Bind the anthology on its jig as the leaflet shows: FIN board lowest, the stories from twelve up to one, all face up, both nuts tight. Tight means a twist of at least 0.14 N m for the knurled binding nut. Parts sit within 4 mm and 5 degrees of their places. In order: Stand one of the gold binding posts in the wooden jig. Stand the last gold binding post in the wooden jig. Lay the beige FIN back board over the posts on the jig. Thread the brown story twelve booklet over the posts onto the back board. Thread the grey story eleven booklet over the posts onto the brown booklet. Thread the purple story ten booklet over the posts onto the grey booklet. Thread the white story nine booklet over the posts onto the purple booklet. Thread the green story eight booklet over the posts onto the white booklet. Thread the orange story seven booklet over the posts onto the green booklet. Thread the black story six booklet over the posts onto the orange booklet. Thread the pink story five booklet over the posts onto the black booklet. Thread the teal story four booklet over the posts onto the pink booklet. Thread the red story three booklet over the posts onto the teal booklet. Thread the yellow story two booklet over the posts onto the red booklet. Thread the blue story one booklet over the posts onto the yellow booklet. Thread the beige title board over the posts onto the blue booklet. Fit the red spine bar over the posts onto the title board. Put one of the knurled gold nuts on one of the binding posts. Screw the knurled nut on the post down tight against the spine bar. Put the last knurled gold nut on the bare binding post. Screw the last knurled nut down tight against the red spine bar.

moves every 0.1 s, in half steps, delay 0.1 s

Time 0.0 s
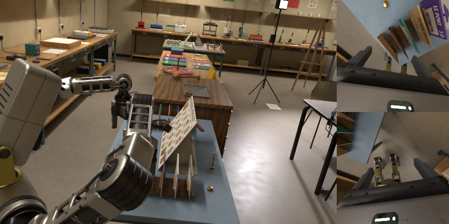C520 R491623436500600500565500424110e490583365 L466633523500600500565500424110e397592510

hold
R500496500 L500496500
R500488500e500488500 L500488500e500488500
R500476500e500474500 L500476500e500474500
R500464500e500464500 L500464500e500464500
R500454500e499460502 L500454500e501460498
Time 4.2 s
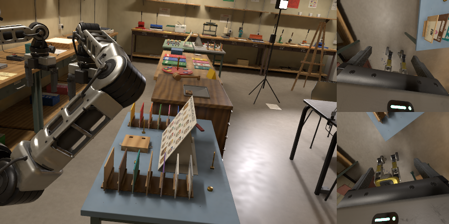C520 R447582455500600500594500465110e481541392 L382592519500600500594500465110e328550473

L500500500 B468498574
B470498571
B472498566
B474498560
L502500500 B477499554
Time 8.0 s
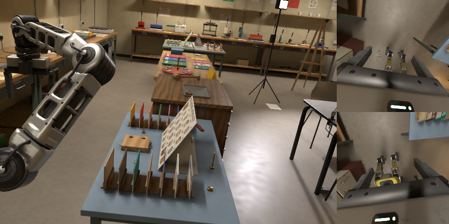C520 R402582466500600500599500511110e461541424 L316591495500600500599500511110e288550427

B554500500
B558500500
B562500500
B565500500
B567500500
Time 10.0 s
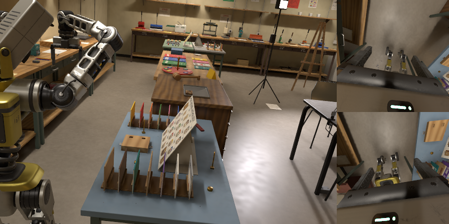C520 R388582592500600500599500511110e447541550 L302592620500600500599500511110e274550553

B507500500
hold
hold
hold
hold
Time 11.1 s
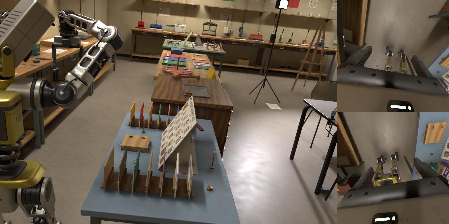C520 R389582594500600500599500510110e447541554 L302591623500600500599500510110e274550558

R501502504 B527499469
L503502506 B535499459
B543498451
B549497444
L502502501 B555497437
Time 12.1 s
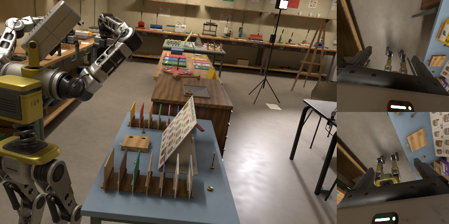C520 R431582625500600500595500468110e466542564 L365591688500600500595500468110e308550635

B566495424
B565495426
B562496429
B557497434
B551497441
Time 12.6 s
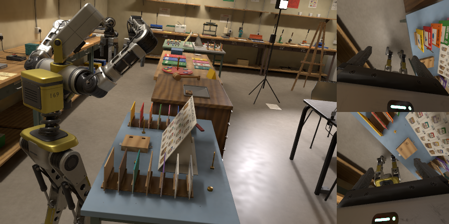C520 R466582635500600500582500443110e482542566 L420592714500600500582500443110e351550680

B545497448
B538498456
R498500500 B530499465
B521500475
L496498500 B513500485
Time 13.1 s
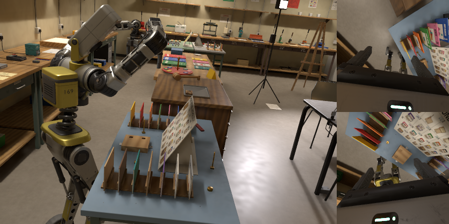C520 R487582636500600500571500429110e492542565 L456592721500600500571500429110e386550701

R498498500 L494498500
hold
hold
hold
hold
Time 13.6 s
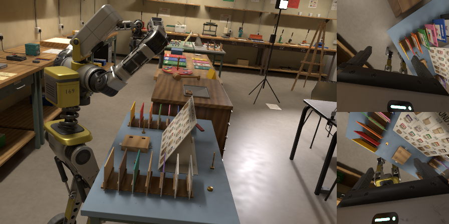C520 R489582635500600500570500428110e493542565 L458591721500600500570500428110e390550704

R516500505502504502460 L513510491502502502460
R535498510506512506460 L527522478504506504460
R563502512511520509460 L545540461507512508460
R585506512515526513460 L556556446509518509460
R599514507515530513500e523528490 L558566434509520507500
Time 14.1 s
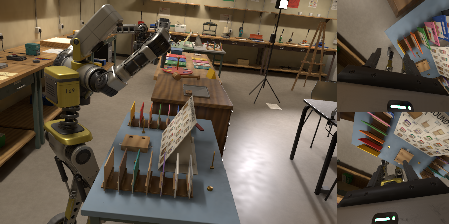C520 R499582638495600506561508421040e496544565 L466598715496600504565506424047e396551702

R602522499513532511500e521526490 L555574424506522506500
R602530491511534509500 L548580416506524504500
R605542483509536507500 L542588409504524502500e544520475
R604554471504536506500e529546484 L535596401500524500500e542522475
R602562461502536506500e529550480 L529604394496526498500e544530475
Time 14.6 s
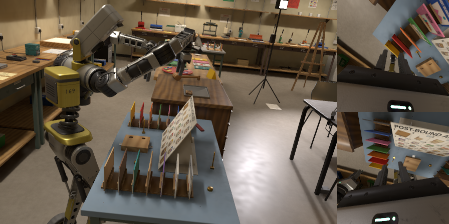C520 R528591635489598519531522408030e503553562 L479620692493599511546513412030e410557695

R601572449502536504500e526556474 L520608384494526496500
R598582437498536502500e524558472 L513612377492526497500
R591590425496538502500 L505610371490528497500
R584598414494538502500 L497604374488526495500
R577606400492538501500 L495578400490520495500
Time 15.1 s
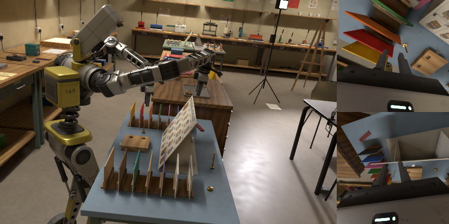C520 R555613618492597522496521402030e510568555 L483651659498600505522505403030e423567687

R571610391488536499500e507564459 L493550434492512497500
R562614379486536499500 L496524468
R553616368484536499500 L499506492498502500500
R542612359482534499500 L500498500
R530606358482532497500
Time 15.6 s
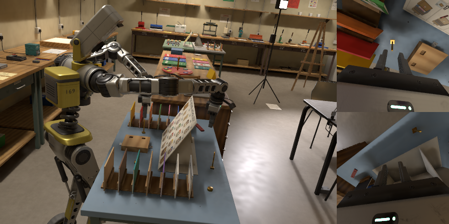C520 R572644585498599511462509408030e511584544 L482660646500600500514500401030e428574682

R518580384484526497500
R509550421488516499500
R503522462 L500500502
R501506490498502500500
hold
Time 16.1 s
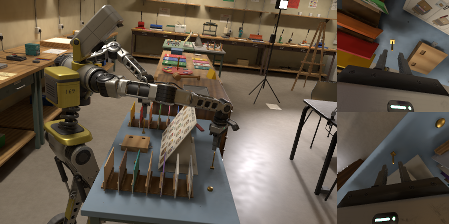C520 R576660562500600501448500415030e509591538 L482660646500600500514500401030e428574682

hold
hold
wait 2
R498500502
hold
R500500500
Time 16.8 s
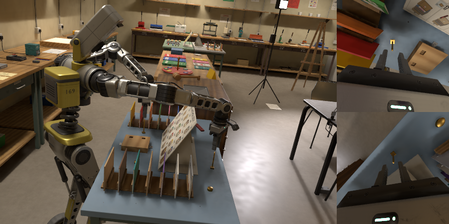C520 R576660562500600500447500415030e509591539 L482660647500600500514500401030e428574682

hold
hold
R500510500 L500510500
R500522498 L502522502
R500538498 L502538502e507534508
R500546498500500498500 L502546502e507542510
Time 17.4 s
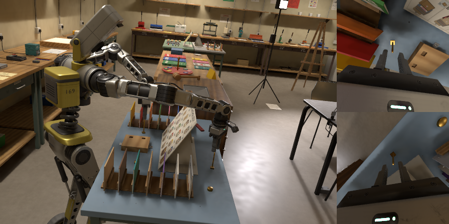C520 R576664562500600500447500415030e509591539 L483664647500600500514500401030e429576682

R500540498e502520502 L502540502e504534506
R500528498e500520500 L502526502e502524504
R500514496 L500512500
hold
hold
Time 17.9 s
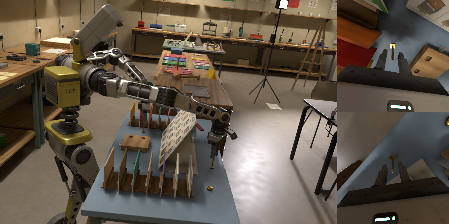C520 R576671562500600500447500415030e510595540 L483671647500600500514500401030e430584684

L500500500
hold
hold
R500500500500500500470 L500500500500500500470
hold
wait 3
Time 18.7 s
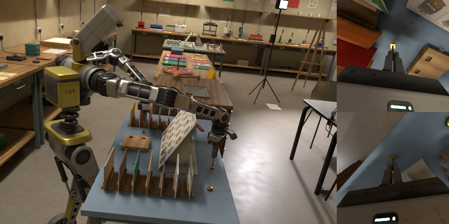C520 R576671562500600500447500415005e510595540 L483671647500600500514500401005e430584684

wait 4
R500498500 L500498500
R500484500 L500480500
R500464500 L500456500
R498434502500500498500 L500424502
R498406504500500496500 L498398502
R496384504501498488500 L496388502
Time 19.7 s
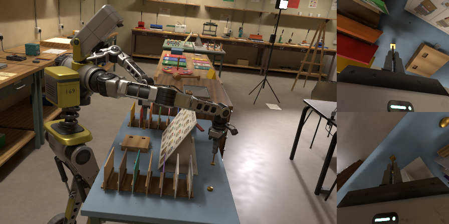C520 R576663562501600500447501415005e509593537 L483662647500600500514500401005e428578685

R492370507503494480500 L488394507500496500500
R491362509502494474500 L458418527500488500500e454442529
R489358513502494472500 L427446547500480502500e431444551
R489356515502492472500 L402466565498474502500e412452566
R485362517502492474500 L387478574498470502500
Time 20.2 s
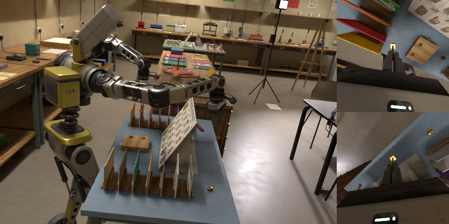C520 R574627564521598503452513413005e502590526 L474637653501600500522500403005e416562692

R462388533500490478500 L381482576500468502500
R438418554497484484500 L381484576500468502500e376476557
R413448572493480490500 L381484578500468502500e365484548
R396472585492476495500 L381484576500468502500e358500540
R388486590490472499500 L385486574500468502500e356514530
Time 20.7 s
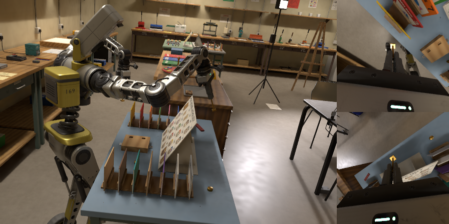C520 R560600575539592505467519407005e500587525 L442631674501600500550499413005e383555710

R386496588488466503500 L395486570500470502500e361526520
R385522582487454509500 L421490552500480502500e398526509
R385546574485440515500 L452496529502488502500
R384562566483432519500e509486519 L481498513502494502500
R384568564483428521500e512482525
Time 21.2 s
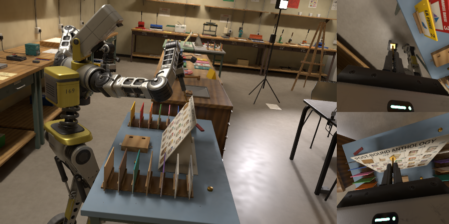C520 R529602598534594508505507400005e503583529 L418628689501600500568499426005e352560714

R382570564482428523500e519478537
R380570563482428523500e524474556
R382568560482428523500e527470574
R388564556483432521500e526472590 L500500500
R413550544487448517500e522482579
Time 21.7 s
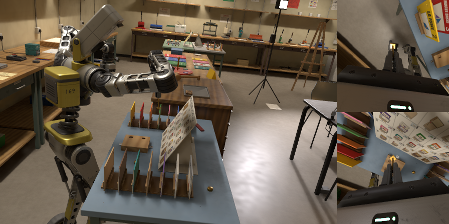C520 R497620615510599506566497425005e508576542 L417628690500600500568500427005e351560714

R442532528491466513500e514492557
R469516514497482508500e506496530
hold
hold
R500502500500500502500
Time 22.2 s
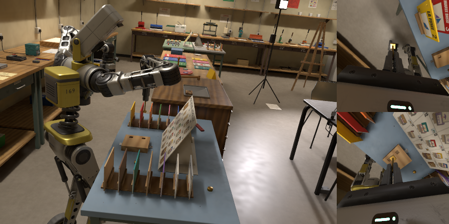C520 R483628622501600500585499447005e511573555 L417628689500600500568500427005e351560714

hold
hold
hold
B499500495
B499500485
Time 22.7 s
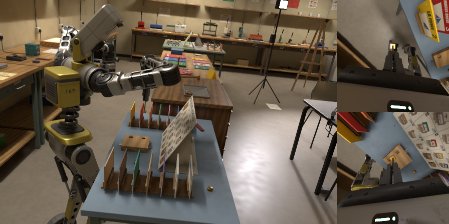C520 R483628621500600500585500447005e511573555 L417628689500600500568500427005e351560714

B500500473
B500500462
B499500453
B499500445
R500498498 B499500438
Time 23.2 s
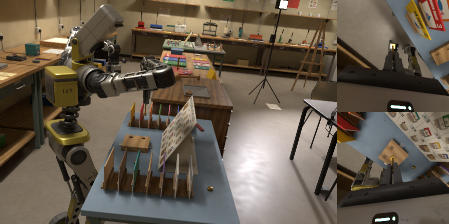C520 R485628609500600500577500436005e505573541 L429628685500600500558500418005e364560718

L502500500 B499500432
R499500498 B499500428
B499500425
B499500423
B499500423
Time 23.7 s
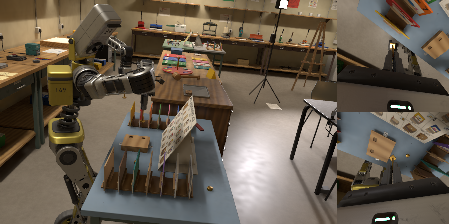C520 R483628583500600500557500418005e485573514 L450628672500600500533500406005e396560722

B499500426
L500500500 B498500430
B499500435
B499500441
R501500501 B499500448
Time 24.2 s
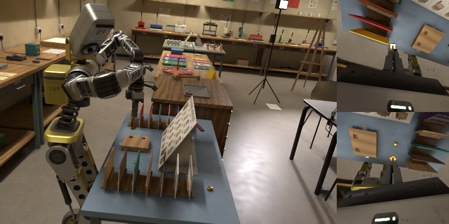C520 R474628560500600500532500405005e456573492 L467628654500600500506500400005e429560716

B499500457
B500500468
L499500501 B500500479
R502500501 B500500489
hold
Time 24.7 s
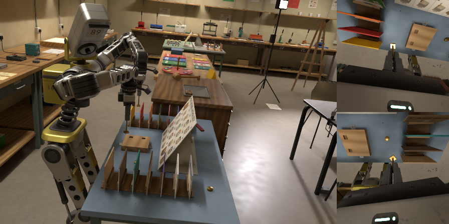C520 R468628549500600500520500402005e439573484 L473628644500600500493500400005e445560710

hold
hold
hold
E503501
E520505
E548514
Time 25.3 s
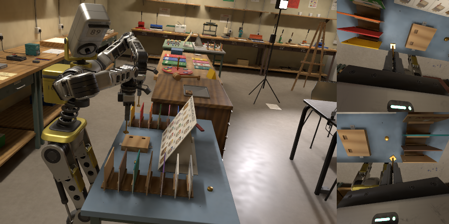C520 R468628549500600500519500402005e439573483 L473628644500600500493500400005e445560710

E582524
E611532
E629537
E634539
E623536
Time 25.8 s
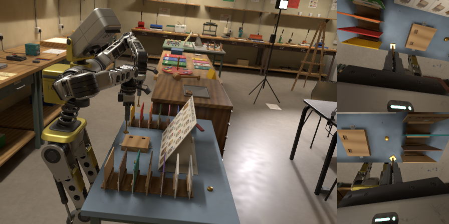C520 R468628549500600500519500402005e439573483 L473628644500600500493500400005e446560709

E599529
E564519
hold
hold
hold
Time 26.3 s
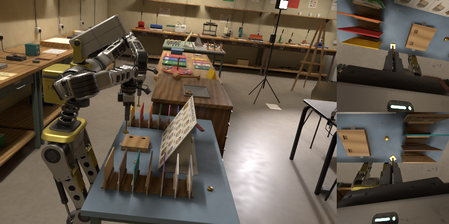C520 R468628549500600500519500402005e439573483 L473628644500600500493500400005e446560709

hold
hold
hold
R505508518500506500500 L498500522500496500500
R511518543500512500500 L495500548500488500500
R520532578500522500500 L492500586500480500500e441568566
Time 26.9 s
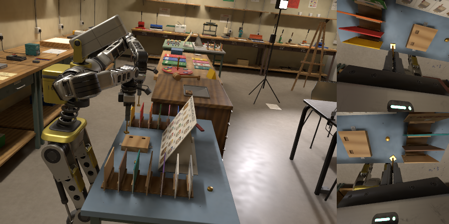C520 R469629552500600500516500401005e440573484 L472628647500600500496500400005e444561711

R529544604500530500500 L490500616500474500500e416594576
R532550617500534500500 L489502626500472500500
R533550619500536498500e584498616 L489502618502474500500
R533550619500536498500e571506622 L492502584502480502500
R533552621502536498500e559516623 L494500550502488502500
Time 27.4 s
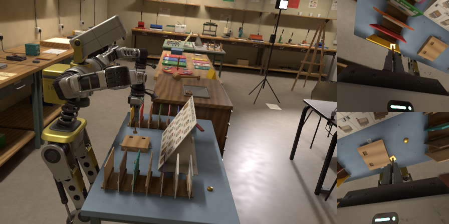C520 R477642581500600499486499401005e463570509 L470628677500600499519499402005e422585728

R533552619502536498500e547526622 L498498522
R532552615502534498500e534532617
R525552592502528500500 L500500500
R517552563500520500500
R510540531500510498500
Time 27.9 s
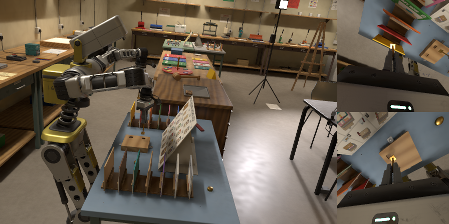C520 R485656610499600499458499409005e475577541 L469628681500600500522500403005e419591729

R503526508
R502514500
L500500500
hold
hold
R500498498
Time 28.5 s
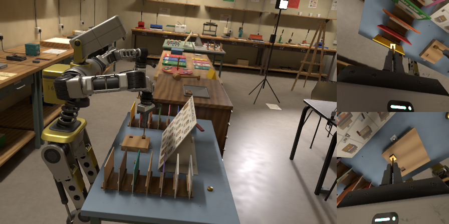C520 R485662613500600500455500410005e476582546 L469628681500600500522500403005e419591729

hold
hold
hold
R500504500
R500508500
R500510502
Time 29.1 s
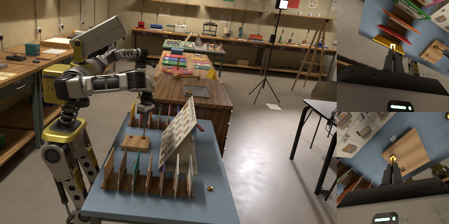C520 R485662613500600499455500410005e476582546 L469628681500600500522500403005e419591729

R500510502
hold
R500504498
R500506498
R500510500
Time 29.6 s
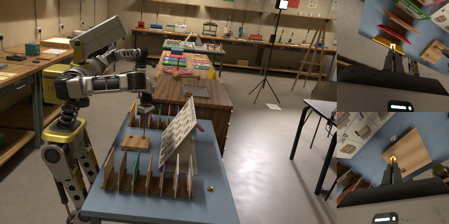C520 R485664613500600500455500410005e476583547 L469628681500600500522500403005e419591729

R500510500
R500510500
R500506500
R500504500
hold
hold
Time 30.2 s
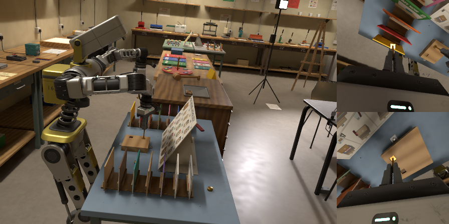C520 R485666613500600500455500411005e476584547 L469628681500600500522500403005e419591729

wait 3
R500504498502500502525
hold
R500500500500500500500
hold
R500492502
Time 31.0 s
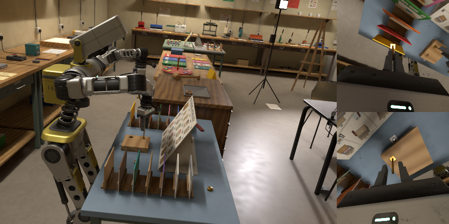C520 R485666613499600500455500411030e476585546 L469628681500600500522500403005e419591729

R500478500
R500456496500502500500 L501504488500502500500
R503434492500506500500 L498512466500506500500
R510430473498524498500 L499526434500512498500
R520442439496552496500 L499540398500520498500
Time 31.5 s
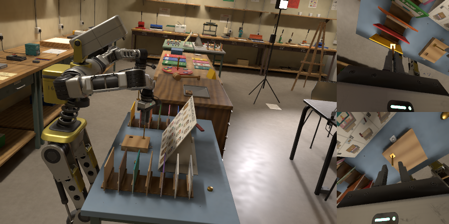C520 R486655612500600500451500413030e475580544 L469630676500600500519500402005e420588729

R528454412496576496500e479450432 L497548373500524500500
R536462394496590494500 L496552365498526500500
R536466388495596492500 L496554365498528500500
R536468388492598493500 L496554365498528500500
R536466386494600494500 L498552367498526500500
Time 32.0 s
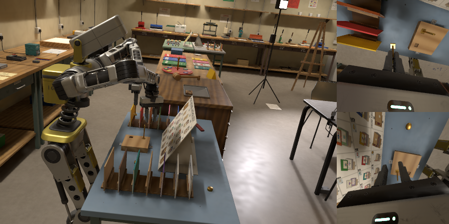C520 R495643585504600494404502473030e469567526 L468644641500600501495501400005e450569711

R536466386494600494500e462472441 L497552371498524500500
R534466386492598493500e461474451 L496554391496520500500
R534466388493598491500e463480455 L497554430496514500500
R522474397494598494500e467486459 L501544464498508500500
R502484412496598496500e469498456 L503526486
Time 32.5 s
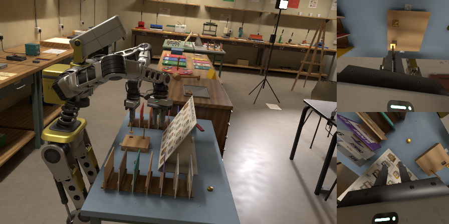C520 R504634554501599487423509563030e459561510 L467659614500600500477500403005e474571679

R473502430500598498500e468514446 L502512498
R441520452504598498500e463530435
R422530466506598500500e453534430
R418534470506598500500e445544428
R420534472506600500500e437546429
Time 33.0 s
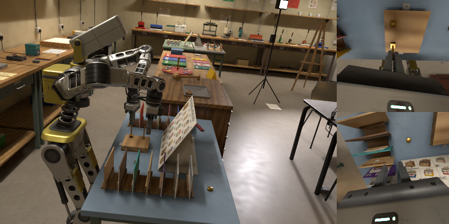C520 R491637538491599494506507600030e448566494 L468661613500600500477500403005e476573677

R420534472508600503500e425552430
R420534472508600503500e415564434
R420534470508600501500e402572443
R424532470508598501500
R424532472508596503500
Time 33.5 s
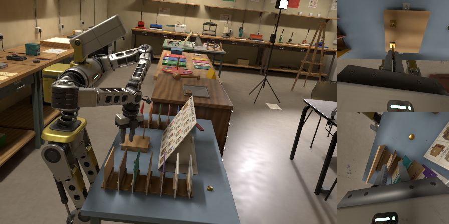C520 R469647530493599511585500553030e425582475 L468661613500600500477500403005e476573677

R436528475506584502500
R453522481504560502500
R473512488502536502500 L500500500
hold
R500500500500502500500
